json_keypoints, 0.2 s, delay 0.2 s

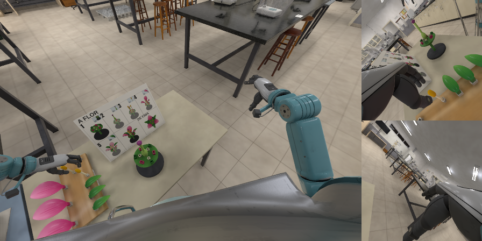R 442 -400 1146, 47 -9 -88, 87 -15 47, 96, tips 15 -12 123, 21 106 124, 4 106 125. L 392 431 911, 1 -3 -100, -44 90 -4, 37, tips 15 -21 124, 21 -73 126, 4 -72 125. Base. Head -13 53. Camera 95 -17 1537, 58 -13 -80, -23 -97 0
{"right": {"points": [386.4, -389.0, 1251.4, 392.1, -391.0, 1118.3, 492.6, -408.5, 1173.3], "thumb": [15.0, -12.0, 123.1], "index": [21.2, 105.7, 124.2], "middle": [4.0, 106.3, 125.3]}, "left": {"points": [390.5, 435.1, 1031.1, 379.8, 456.4, 910.1, 404.4, 405.6, 912.2], "thumb": [14.6, -21.0, 124.4], "index": [20.7, -72.7, 125.7], "middle": [4.3, -72.3, 125.3]}, "base": [0.0, 0.0, 0.000], "head": [-0.228, 0.932]}

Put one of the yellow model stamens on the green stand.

{"right": {"points": [386.3, -389.0, 1251.5, 392.0, -391.0, 1118.3, 492.5, -408.5, 1173.4], "index": [21.2, 105.6, 124.3]}, "left": {"points": [390.3, 433.9, 1029.1, 379.6, 455.7, 908.2, 404.3, 404.7, 910.1], "thumb": [14.7, -21.1, 124.4], "index": [20.8, -72.4, 125.7], "middle": [4.3, -71.7, 125.3]}, "base": [-0.1, 0.1, 0.000]}
